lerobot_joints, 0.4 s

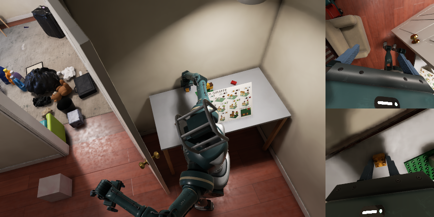R joints 55 79 -106 40 -51 55 -154, 253 -736 22, -1 0 -100, -97 -23 1, 37. L joints -22 133 35 84 129 -99 19, 431 367 491, 0 0 -100, 0 -100 0, 110. Torso joints 428. Base. Camera -2 508 1625, 23 -52 -82, -97 -20 -14
{"right_j1.pos": 54.9, "right_j2.pos": 79.4, "right_j3.pos": -106.3, "right_j4.pos": 40.4, "right_j5.pos": -50.7, "right_j6.pos": 54.7, "right_j7.pos": -154.3, "right_grip.pos": 33, "left_j1.pos": -21.9, "left_j2.pos": 133.2, "left_j3.pos": 35.3, "left_j4.pos": 84.1, "left_j5.pos": 129.0, "left_j6.pos": -98.7, "left_j7.pos": 18.8, "left_grip.pos": 100, "t1.pos": 427.8, "forward.pos": 0.0, "left.pos": 0.0, "turn_left.pos": 0.0}

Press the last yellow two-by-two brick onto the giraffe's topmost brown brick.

{"right_j1.pos": 54.2, "right_j2.pos": 78.9, "right_j3.pos": -106.3, "right_j4.pos": 39.9, "right_j5.pos": -50.1, "right_j6.pos": 53.9, "right_j7.pos": -154.5, "right_grip.pos": 0, "left_j1.pos": -21.9, "left_j2.pos": 133.2, "left_j3.pos": 35.3, "left_j4.pos": 84.1, "left_j5.pos": 129.1, "left_j6.pos": -98.7, "left_j7.pos": 18.8, "left_grip.pos": 100, "t1.pos": 427.7, "forward.pos": -0.1, "left.pos": 0.0, "turn_left.pos": 0.0}
